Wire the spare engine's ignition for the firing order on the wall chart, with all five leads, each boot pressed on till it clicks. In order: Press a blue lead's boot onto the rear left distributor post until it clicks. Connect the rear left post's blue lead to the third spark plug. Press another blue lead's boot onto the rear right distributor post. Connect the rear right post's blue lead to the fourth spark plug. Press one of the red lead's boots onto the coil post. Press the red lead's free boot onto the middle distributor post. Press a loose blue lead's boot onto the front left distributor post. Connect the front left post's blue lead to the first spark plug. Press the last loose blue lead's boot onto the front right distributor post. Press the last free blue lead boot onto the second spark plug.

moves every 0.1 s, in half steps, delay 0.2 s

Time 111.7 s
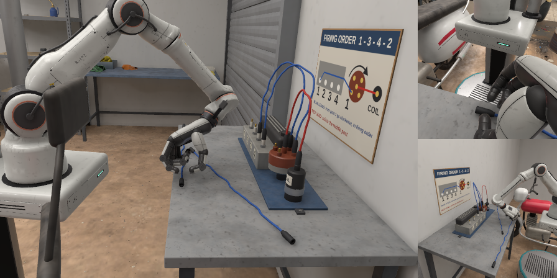C519 R485610476503584446400500495014t524541654i525592657m509562605r486557594l470555584e445492478

hold
R497498499
hold
R497500499
R493502499501500502500
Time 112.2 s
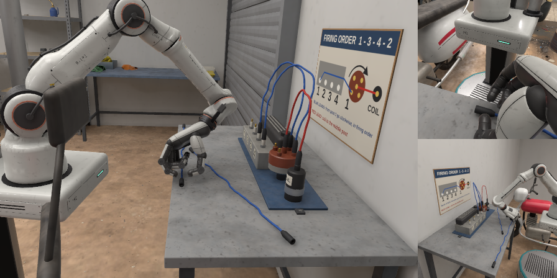C519 R484612476503585447400501495014t524541654i525592657m509562605r486557594l470555584e445493479

R490506497
R490506497
R493506499500498500500
R497508497
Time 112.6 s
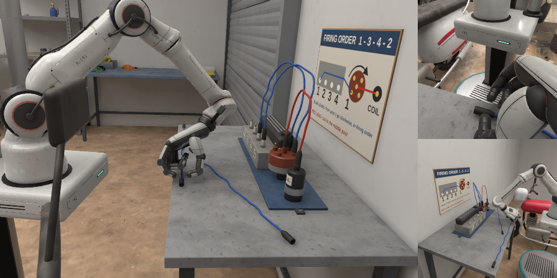C519 R483613476502585447400500495014t524541654i525592657m509562605r486557594l470555584e445494479

R499510498
R499510498
R497510499
R497508499502500499500
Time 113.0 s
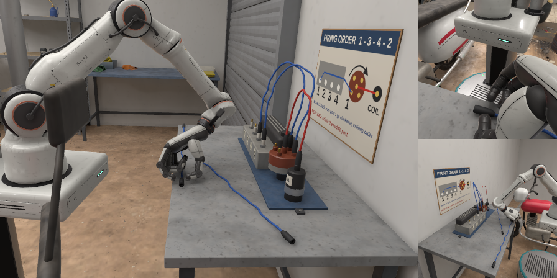C519 R483615476502585447400499494014t524541654i525592657m509562605r486557594l470555584e446494479

R497508499
R499508498
R499510498
R497498499
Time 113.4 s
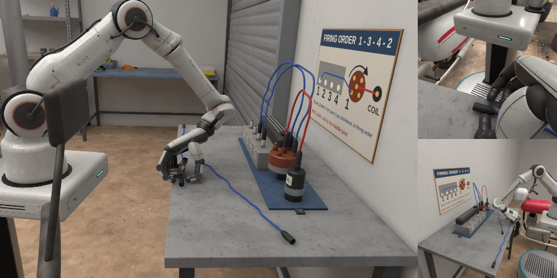C519 R483617476503585447400500495014t524541654i525592656m509562605r486557594l470555584e447495480

Ri499500501
hold
hold
hold
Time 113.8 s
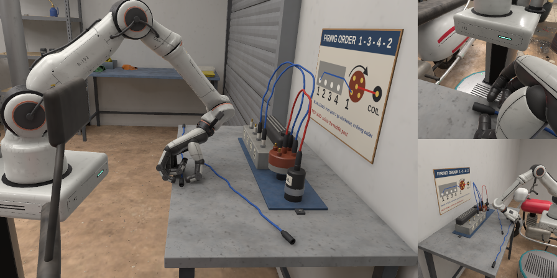C519 R483617476503585447400500494014t524541654i524592656m509562605r486557594l470555584e447495480

hold
Rt500503500i500497500
R499500498t500505500i500495500
hold
Rt500503500i501495500
Ri501495500
R499502498t500502500i501495500
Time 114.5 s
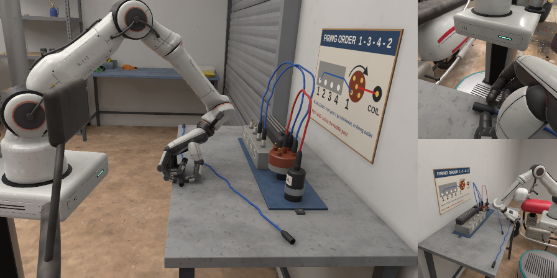C519 R483617476503585447400500494007t524546654i525588657m509562605r486557594l470555584e447495480

Rt500503500i500495500
R497502497i500495500
Rt500499500i500499500
R497504497t500506497i501493496m500500498r500500498l500501498
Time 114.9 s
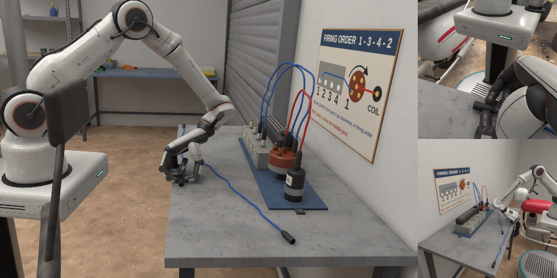C519 R483617476503585447400500494002t525548654i526582657m509562605r486557594l470555584e447495480

Rt501514493i502487492m500500495r500500496l501501496
Rt501519491i503483490r500500496
Ri503485491m500500495r500500496l501501496
R497502499t502518493i503483492m500500496r500500496l501501496
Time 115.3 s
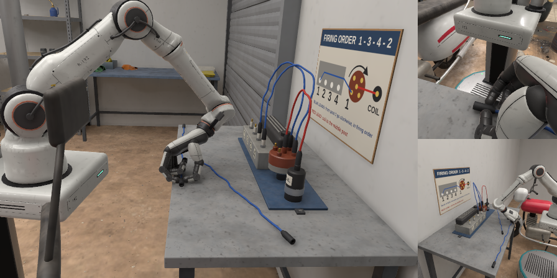C519 R483618476503585447400500494000t525549653i526580655m509562601r486557591l470556581e447495480

Rm500500496r500501496
R497504499m500500496r500501496l500501497
Rt502518492m500500496r500501496l500501497
Rm500500496r500501496l500501497
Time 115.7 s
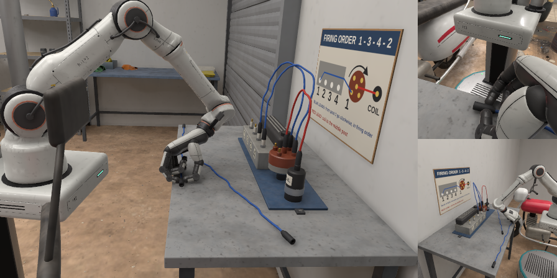C519 R483618476503585447400500494000t525550653i526580656m509562596r486558586l470557577e447495480

Rm500501496r500501497
Ri503483491r499502498l500501498
Rm500502498r499502498
hold
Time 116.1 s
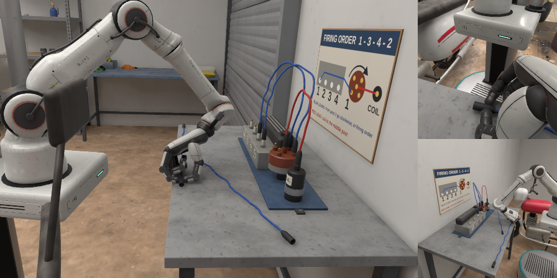C519 R483618476503585448400500494000t525550653i526580656m509563590r486559581l470558573e447496480

hold
R499488498
R499470498501502497500
R503444497506508493500t502516492i503485491r500501499
R507426497513514488500t501512495i502489494m500500499r500502498l500501499
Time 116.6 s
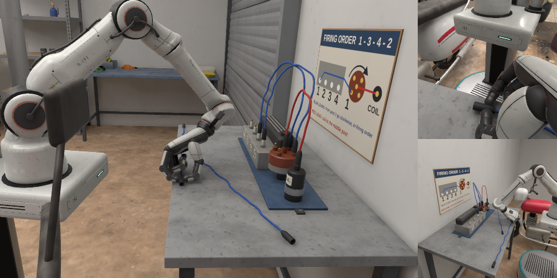C519 R483616476503585448400500495001t525550654i526580656m509564589r486560580l469559572e447495480

R514414499520520481500t501511495
R523410499525526477500t502513494i503487493r500501500
R531416503526528474500t502515493i503485492l501500501
R538426504528530474500t502517492i503484490m500500501
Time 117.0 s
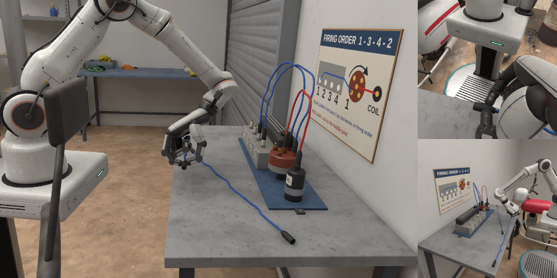C519 R486600476508590457401512507001t524550654i526580656m509564588r486562578l469560571e438484472

R543436504530530473500t503518492i503483490
R546442503529530471500
R547450505529530471500
R551456508531530470500
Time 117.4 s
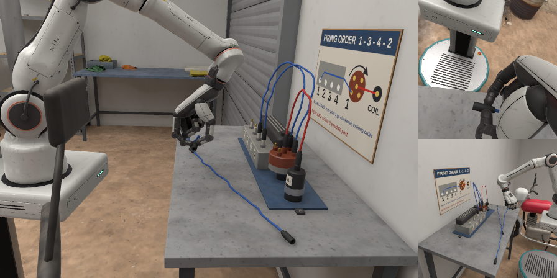C519 R495585479519595474410527533000t525550654i529580656m509564589r486562579l469560572e427474461

R552464507529528471500
R555466508529530469500
R554470511530530468500t504519490
R554474511532530468500
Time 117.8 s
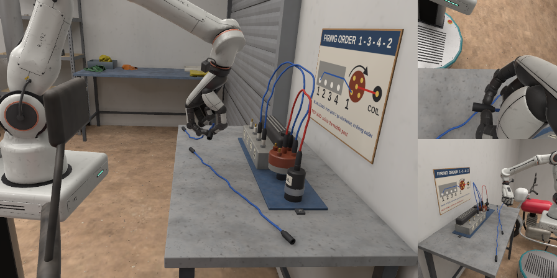C519 R508577481535593489427534559000t524550655i531579656m509564589r486562579l469560572e418470454

R556478510530528468500
R558480509530528468500
R558484511530530468500
R557486514530530468500
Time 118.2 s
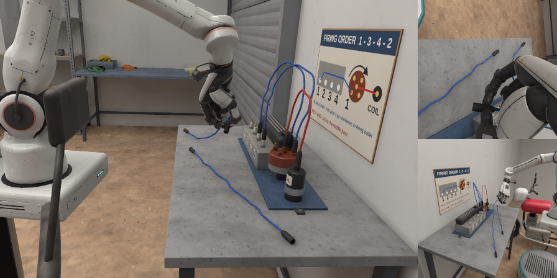C519 R522571485554584499451532581000t524550655i531579656m509564589r486562579l469560572e411467451

R560490515530530468500t505519490
R559494513529528469500
R553498509526524473500
R545502510523522476500
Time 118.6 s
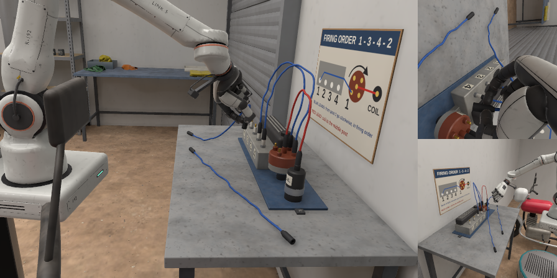C519 R536568488571570501478520596000t524550655i531579656m509564589r486562579l469560572e409467449

R543504511521520477500t506519489i499484491
R541506512519518477500
R540510510520518479500
R540512508518518480500
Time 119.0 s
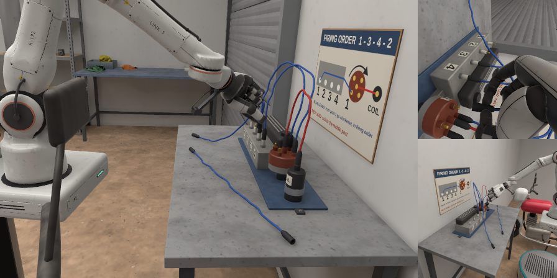C519 R548567491582557499497506600001t525550655i533579656m509564589r486562579l469560572e412467450

R540518508516516481500
R535520506515514483500
R527520502t506520489i495483490
R516514502502502495500
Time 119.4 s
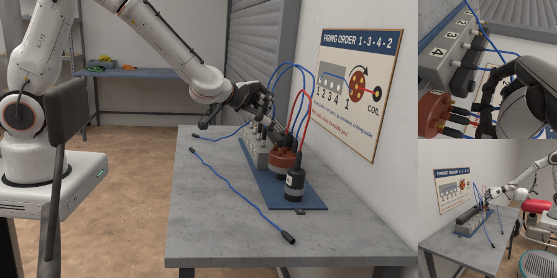C519 R558570492588547494511492599000t525550655i534578656m509564589r486562579l469560572e420470452

R505508502500500496500t507520489i496484490
R498502501t507515491i495488493m500500499r499500499l500500499
Rt505510495i498493497m500500498r499500498
Rt498509497i502491497m500500499r500500499
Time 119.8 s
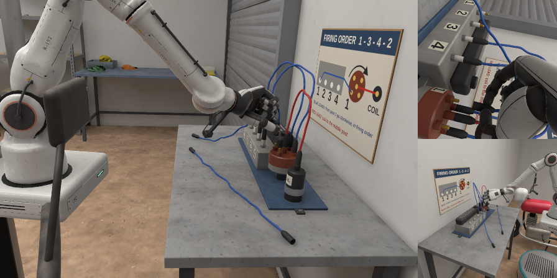C519 R561572492589544493513490599000t527550654i526579656m509564589r486562579l469560572e426473453

Ri501491496l501500500
Rm500500501
hold
R497500499
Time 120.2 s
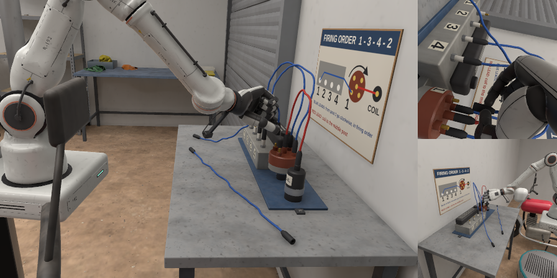C519 R561572492590544493513490599001t525549655i526579657m509564588r486562578l469560571e426473453

R496508501497500503500
R496514501493500505500
R497516503493500505500t501511495i502490495r499500501l500499501
R498518501495500504500t501512495
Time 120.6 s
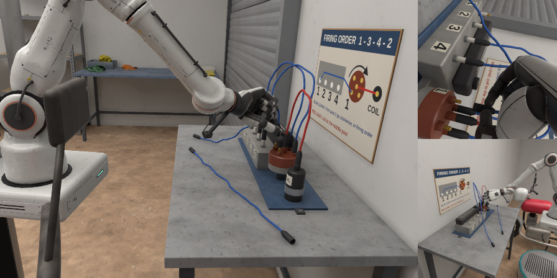C519 R561574493589545492513492599001t525549655i526579657m509564588r486562578l469560571e426473453

R497516499t501511496
R497516497
R497514497l501500500
R497512499
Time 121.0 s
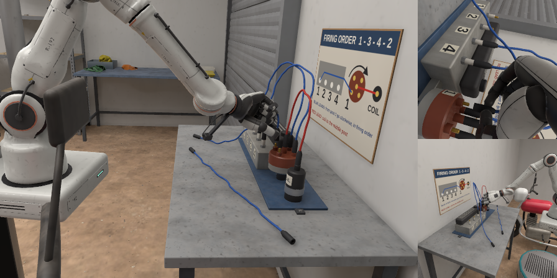C519 R561578493588547491513495599001t524550655i526579657m509564588r485561579l468559572e428474454

R497510499
R497510499
R497510497
R499510496t502513494i502487494
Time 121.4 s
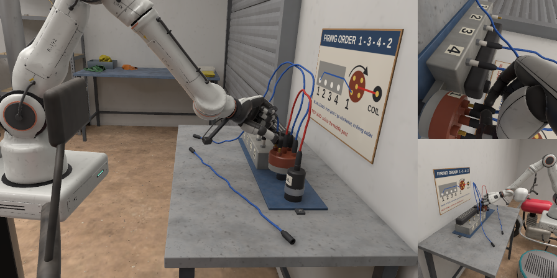C519 R561581493588546491513495599000t524550655i526579657m509564588r485561579l468559572e430475454

R499510496503500501500t503515493i503485492
R499510496t503517492i503483491
R499512496503500501500t503519490i504482489
R499514496t503521489i504480488
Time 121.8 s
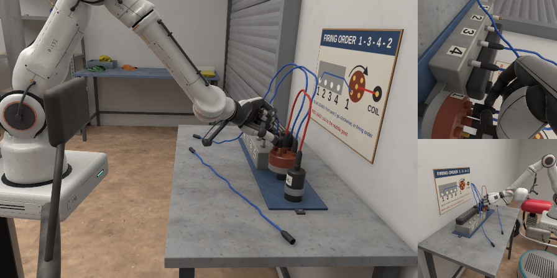C519 R561582493588547491513494599000t523550655i526579657m509564588r485561579l468559572e431476454

R499516496503500501500t504521489
R499518496
R499520496503502501500
R497520497
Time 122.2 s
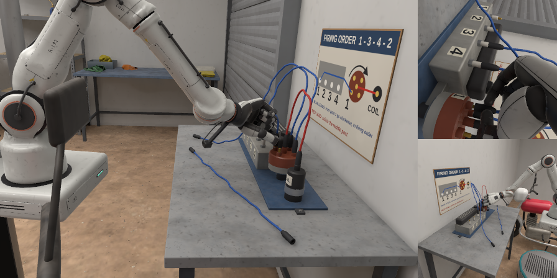C519 R561583493588547493513492599000t522551654i527580657m509564588r485561580l468559572e432476454

R497518497500500500500
hold
hold
hold
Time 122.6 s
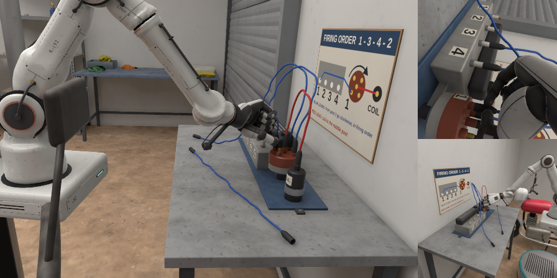C519 R561584493588546493513491599000t522551654i527580657m509564588r485561580l468559572e433477454

hold
R497508499t505519491i503481489m500500501l500500501
R497498499t504511494i501490493m500498506r500499502l501500503
Rt503499499i500503498m500498512r500498507l502497508
R498496501t503494501i499509500m500498513r501497507l501498507
Rt502493501i499510500r500498506
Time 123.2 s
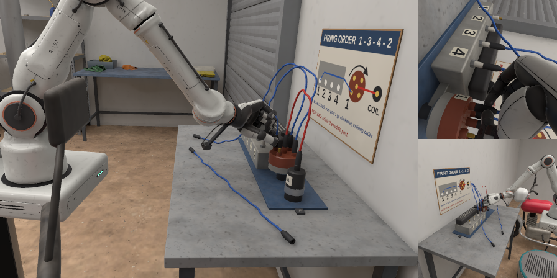C519 R561584493588547492513492599000t522551654i526580657m509563591r485561580l468559573e432476454

R498494501t501494501r500499505l500500502
Rt500498500i500502500m500501503r500499506l501500502
Rr500499507l501500502
Rt500501500i500499501r500500508l501500502
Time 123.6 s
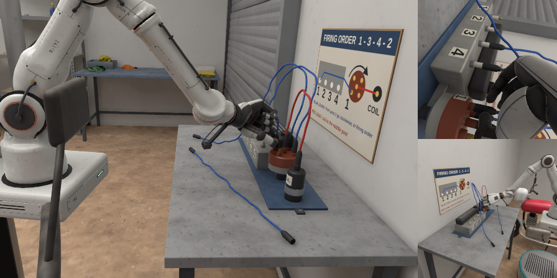C519 R561584493588547492513492599010t525544655i525590656m509561603r486558589l469557580e432476454

Ri500499500
Rl500499501
Rl500499501
Rr500500501
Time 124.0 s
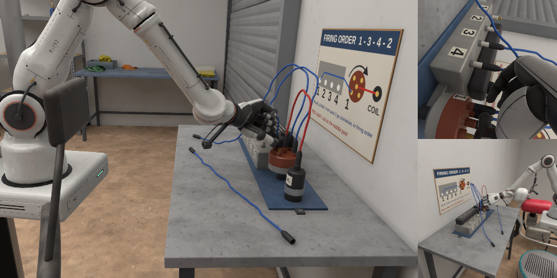C519 R561583493588547492513492599011t525544655i525590657m509562606r486557598l470557583e432476454

Rl501499501
Rt500499500i500501500r500500499
R489494500t499497500i499503500r500500499
R473488502i499502500r500500498
R453482512504498505500t500498500r500500497
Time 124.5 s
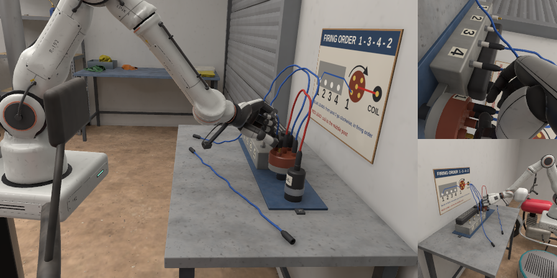C519 R561583493588547492513492599011t525544655i525590657m509562606r486557599l470555585e432476454

R437478525510496509500
R428478542518496519500r500500497
R424484556526496528500
R425488565531496535500
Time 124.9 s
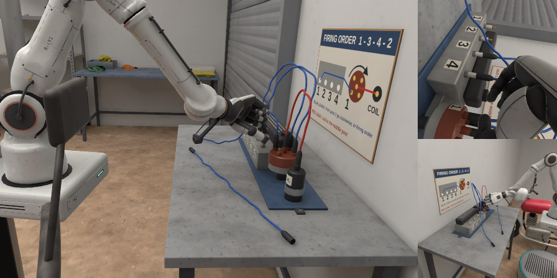C519 R552580497587550496512488599014t524541655i524592657m509562606r486557596l470555585e425472454

R429496569530496538500
R434500572530498542500
R439506574528498543500
R445508574526498543500
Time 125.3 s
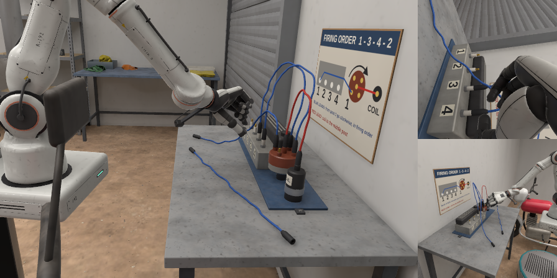C519 R535579511572568510514471595015t524541655i524592657m509562606r486557594l470555585e416469454

R448512575525498546500
R450514578521500548500
R452518579519502546500
R454520579515502548500
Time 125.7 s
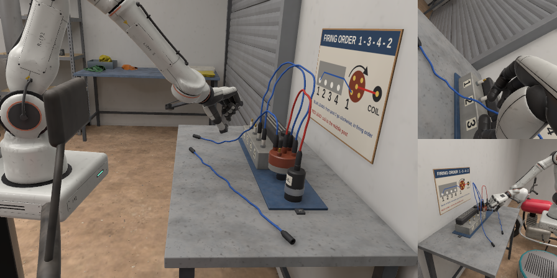C519 R521582529546585525525460588015t524541655i524592657m509562606r486557594l470555585e415469457

R456524578513504549500
R457528582510506548500
R458532584508506546500
R461534587506506547500
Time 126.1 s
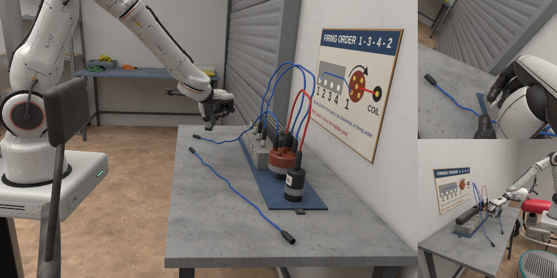C519 R510588547514593534542464583015t524541655i524592657m509562606r486557594l470555585e421472463

R464540588503508546500
R466546587500510543500
R469550584498512538500
R477552572497510529500
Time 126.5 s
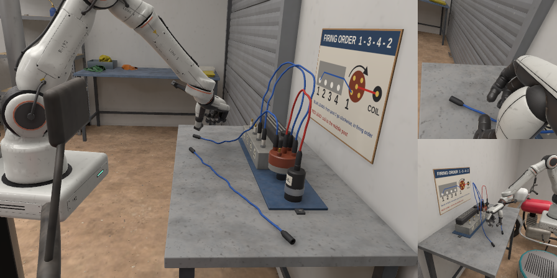C519 R500596566482591536557480580015t524541655i524592657m509562606r486557594l470555585e429479473

R486550557496508521500
R494540539499506513500
R497530520500502504500
R501518508
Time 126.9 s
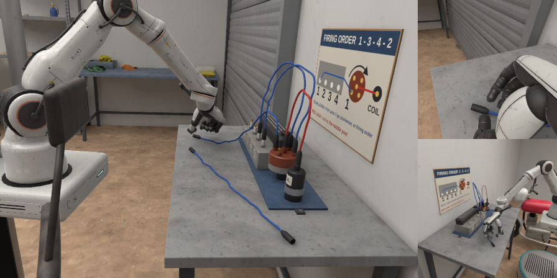C519 R493608582462586534565499576015t524541655i524592657m509562606r486557594l470555585e436489484

hold
hold
hold
R497498499
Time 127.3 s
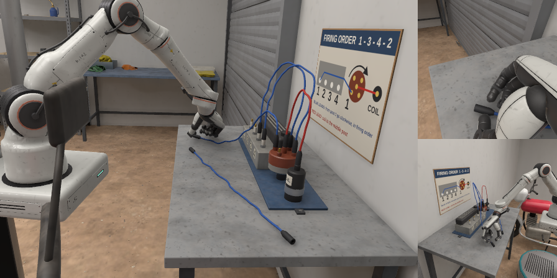C519 R493612585460585534566501575015t524541655i524592657m509562606r486557594l470555585e438492487

hold
R498502501
R500504504502498499500
R499504507
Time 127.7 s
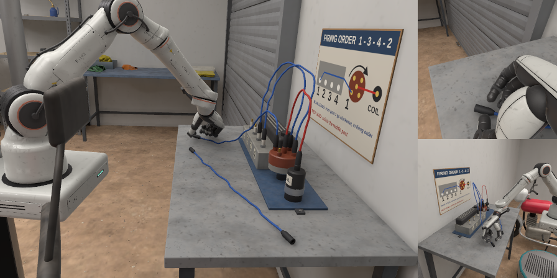C519 R493612585460585535566500575015t524541655i524592657m509562606r486557594l470555585e438492487

R500504504501498502500
R499506503
R500508500
R499510498
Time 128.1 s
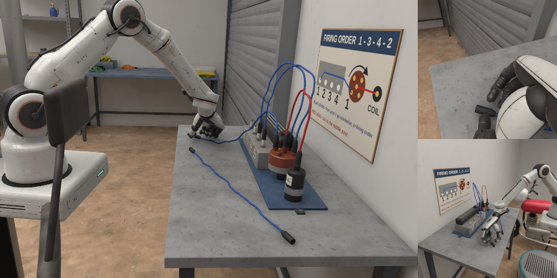C519 R493614587459585534565500576015t524541655i524592657m509562606r486557594l470555585e439494488

R499510496
R497508497
R497508499
R499508498
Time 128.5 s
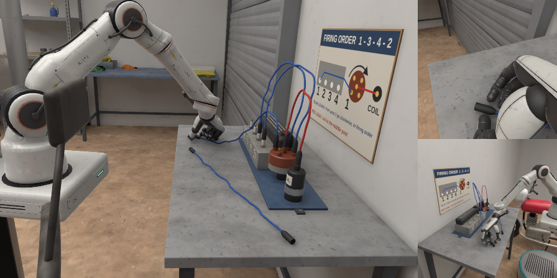C519 R494617587459585534565500576015t524541655i524592657m509562606r486557594l470555585e441495489

R499508498
R497510499
R497498499i500501500
Rt499501500
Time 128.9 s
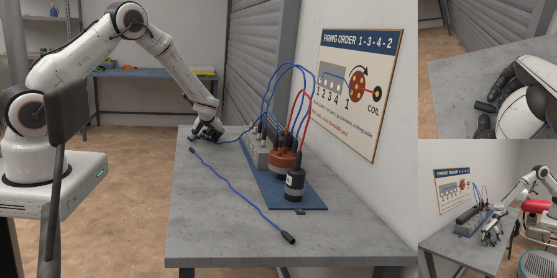C519 R494618587459585535565500576015t525541655i525591656m509562606r486557594l470555585e441496490

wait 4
Rt500501500i500499500
R497500499t499505500i500496500
R497504499
R499506498t500503500i501496500
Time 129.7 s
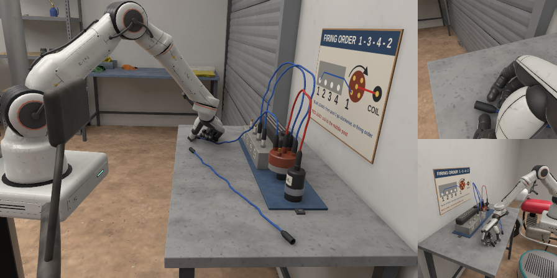C519 R494618587459585534565500576014t525542654i525592656m509562606r486557594l470555585e441496490

Ri500496501
Rt499502501i500496501
Ri500496501
Rt499503500i501495500
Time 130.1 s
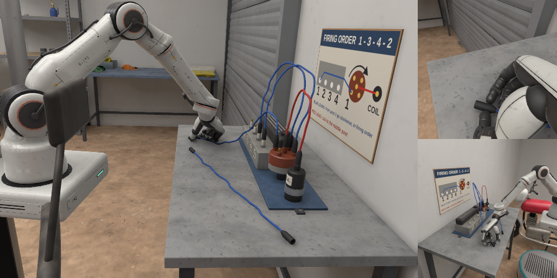C519 R494618587459585534565500576007t526546654i525587656m509562606r486557594l470555585e441496490

Rt499504500i501495500
Ri499500500
Rt499505498i500495498m500500498r500501498l500501499
Rt500512495i502488494m500499495r500500496l500501497
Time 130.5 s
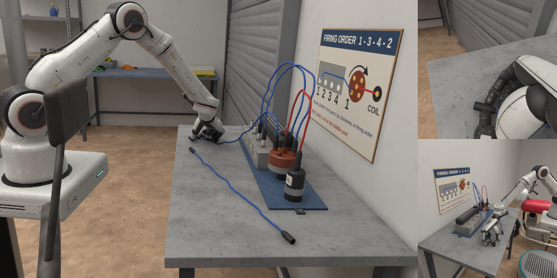C519 R494618587459585534565500576003t526548654i526582656m509562606r486557594l470555585e441496490

R497504497t501519491i504481490r500500496l501501496
Rt501519491m500500495r500500496l501501496
Ri503482490m500500495r500500496l501501496
R497504499m500500496r500500496l501501497
